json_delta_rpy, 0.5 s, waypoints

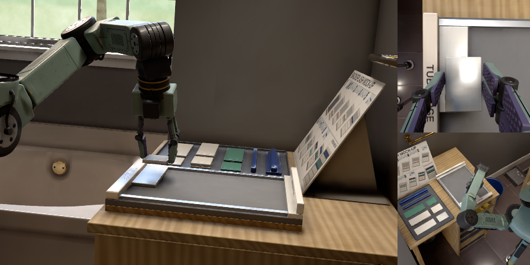R 579 -38 92, 15 28 -95, 94 -35 4, 51. Base. Camera 378 -1171 360, 24 95 -19, 97 -23 7

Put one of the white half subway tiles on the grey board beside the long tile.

{"arm": {"position": {"x": -31.5, "y": -88.5, "z": -12.8}, "rotation": {"roll": -1.9, "pitch": 0.5, "yaw": 0.0}, "grip": 0.34}}
